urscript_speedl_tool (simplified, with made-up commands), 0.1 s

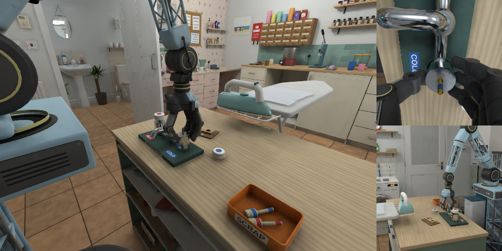R -23 308 605, 0 100 0, 79 0 62, 47, tips 0 -34 176, 30 28 177, 0 36 178, -30 28 177. Camera 386, 0 40 92, 100 1 0

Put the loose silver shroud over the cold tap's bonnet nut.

speedl(in_tool([0.001, 0.001, 0.010, 0.00, 0.00, 0.00]), a=5)
rq_move(202)
set_thumb([0.000, -0.025, 0.005])
set_index([0.000, 0.000, 0.000])
set_middle([0.000, 0.035, 0.005])
set_ring([0.000, 0.000, 0.000])
